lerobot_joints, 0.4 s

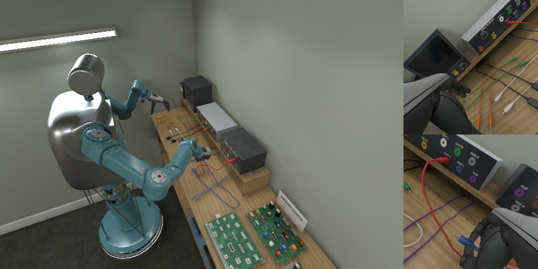R joints 70 55 -80 106 50 -52 60, 528 -216 881, -6 20 -98, 100 7 -5, 0, tips 18 36 106, 19 56 108, 7 44 63. L joints 28 29 -10 141 27 -115 32, 415 240 987, 0 0 -100, -100 0 0, 96, tips 15 12 123, 21 -106 124, 4 -106 125. Torso joints 307. Base. Camera 219 -1002 1743, 29 73 -62, 92 -40 -4
{"right_j1.pos": 70.0, "right_j2.pos": 55.1, "right_j3.pos": -79.9, "right_j4.pos": 105.8, "right_j5.pos": 49.9, "right_j6.pos": -52.5, "right_j7.pos": 59.8, "right_grip.pos": 0, "right_thumb_x.pos": 17.9, "right_thumb_y.pos": 36.0, "right_thumb_z.pos": 105.9, "right_index_x.pos": 18.6, "right_index_y.pos": 55.9, "right_index_z.pos": 107.8, "right_middle_x.pos": 6.6, "right_middle_y.pos": 43.8, "right_middle_z.pos": 63.0, "left_j1.pos": 27.9, "left_j2.pos": 29.4, "left_j3.pos": -10.5, "left_j4.pos": 141.3, "left_j5.pos": 27.1, "left_j6.pos": -115.2, "left_j7.pos": 32.3, "left_grip.pos": 100, "left_thumb_x.pos": 15.1, "left_thumb_y.pos": 12.0, "left_thumb_z.pos": 123.1, "left_index_x.pos": 21.2, "left_index_y.pos": -105.7, "left_index_z.pos": 124.2, "left_middle_x.pos": 4.1, "left_middle_y.pos": -106.2, "left_middle_z.pos": 125.3, "t1.pos": 306.6, "forward.pos": 0.0, "left.pos": 0.0, "turn_left.pos": 0.0}

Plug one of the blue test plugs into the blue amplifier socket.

{"right_j1.pos": 81.3, "right_j2.pos": 54.7, "right_j3.pos": -73.1, "right_j4.pos": 112.5, "right_j5.pos": 51.1, "right_j6.pos": -82.3, "right_j7.pos": 87.3, "right_grip.pos": 0, "right_thumb_x.pos": 19.7, "right_thumb_y.pos": 50.6, "right_thumb_z.pos": 98.2, "right_index_x.pos": 22.1, "right_index_y.pos": 41.9, "right_index_z.pos": 99.1, "right_middle_x.pos": 6.6, "right_middle_y.pos": 45.8, "right_middle_z.pos": 62.0, "left_j1.pos": 28.2, "left_j2.pos": 29.4, "left_j3.pos": -10.5, "left_j4.pos": 141.4, "left_j5.pos": 27.2, "left_j6.pos": -115.5, "left_j7.pos": 32.3, "left_grip.pos": 100, "left_thumb_x.pos": 15.1, "left_thumb_y.pos": 12.0, "left_thumb_z.pos": 123.1, "left_index_x.pos": 21.2, "left_index_y.pos": -105.7, "left_index_z.pos": 124.2, "left_middle_x.pos": 4.1, "left_middle_y.pos": -106.2, "left_middle_z.pos": 125.3, "t1.pos": 305.2, "forward.pos": 0.0, "left.pos": 0.0, "turn_left.pos": 0.0}
